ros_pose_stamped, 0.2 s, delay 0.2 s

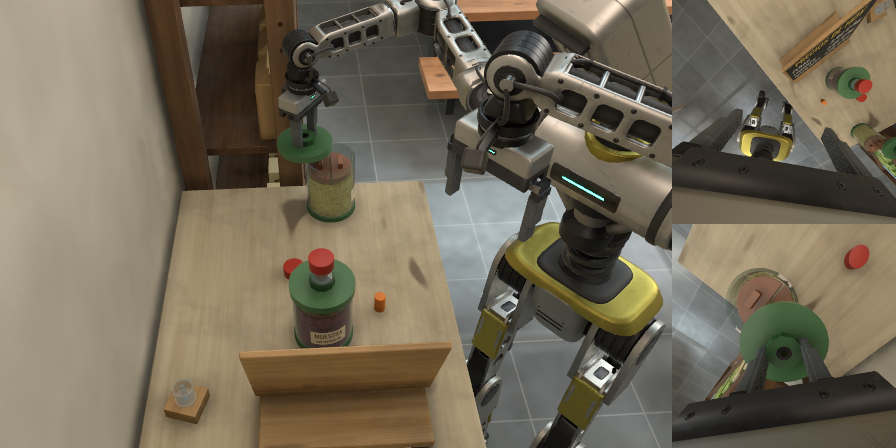R 188 -594 203, 0 0 -100, 96 26 0, 44. L 341 -22 475, 0 0 -100, 0 -100 0, 110. Base. Camera 906 311 1053, -48 -54 -70, -74 67 -1
right_pose: {position: {x: 0.1879, y: -0.5942, z: 0.2034}, orientation: {x: 0.607, y: 0.795, z: 0.000, w: 0.001}}
right_gripper: {position: 0.0439}
left_pose: {position: {x: 0.3410, y: -0.0216, z: 0.4746}, orientation: {x: 1.000, y: 0.001, z: 0.000, w: 0.001}}
left_gripper: {position: 0.1100}
base: {forward: 0.0000, left: 0.0000, turn_left: 0.000}

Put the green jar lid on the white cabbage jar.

right_pose: {position: {x: 0.1736, y: -0.5758, z: 0.1994}, orientation: {x: 0.607, y: 0.794, z: 0.000, w: 0.001}}
right_gripper: {position: 0.0339}
left_pose: {position: {x: 0.3411, y: -0.0216, z: 0.4745}, orientation: {x: 1.000, y: 0.001, z: 0.000, w: 0.000}}
base: {forward: -0.0001, left: 0.0000, turn_left: 0.000}
